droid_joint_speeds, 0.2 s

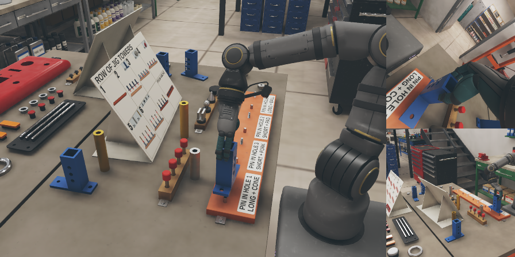R joints -52 -27 -63 122 13 73 -99, 321 -12 1036, 1 -1 -100, 7 100 -1, 34, tips 13 14 105, 17 61 105, 3 61 105. Torso joints 530. Base. Camera 220 637 1521, 23 -81 -54, -96 -27 0

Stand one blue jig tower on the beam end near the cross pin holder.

[-0.08, 0.01, -0.13, 0.04, -0.02, 0.03, -0.18, 0.76, 0.000, 0.000, 0.000, 0.000, 0.000, 0.000, 0.000, 0.000, 0.000, 0.000, 0.000, 0.000, 0.00]
